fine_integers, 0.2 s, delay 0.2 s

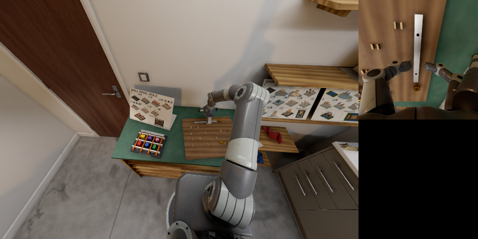R 708 -22 915, 4 1 -100, 98 17 4, 28, tips 0 -27 158, 30 125 156, 0 24 160, -30 125 157. Base. Camera 14 164 1791, 60 6 -79, 9 -100 0
70832,-2211,91497,20089,23837,526,2752,0,-2680,15805,3034,12503,15648,0,2402,16035,-3034,12465,15700,0,0,0

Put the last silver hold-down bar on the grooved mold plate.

70728,-2294,88613,20088,23842,518,2803,0,-2668,15811,3034,12495,15656,0,2412,16027,-3034,12452,15712,7,-1,-2
